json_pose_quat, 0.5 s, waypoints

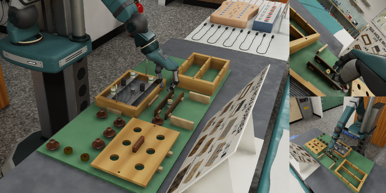R 41 618 97, 0 0 -100, -1 100 0, 13, tips 15 33 124, 24 61 126, 6 61 126. Base. Camera 959 985 664, -76 -37 -53, -46 89 3
{"arm": {"position": [0.041, 0.618, 0.097], "rotation": [0.000, -0.003, 1.000, 0.000], "gripper": 0.013, "thumb": [0.015, 0.033, 0.124], "index": [0.024, 0.061, 0.126], "middle": [0.006, 0.061, 0.126]}, "base": [0.000, 0.000, 0.000]}

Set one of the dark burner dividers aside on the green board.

{"arm": {"position": [0.041, 0.617, 0.097], "thumb": [0.015, 0.032, 0.125], "index": [0.024, 0.060, 0.125], "middle": [0.006, 0.061, 0.125]}, "base": [0.023, 0.000, 0.000]}
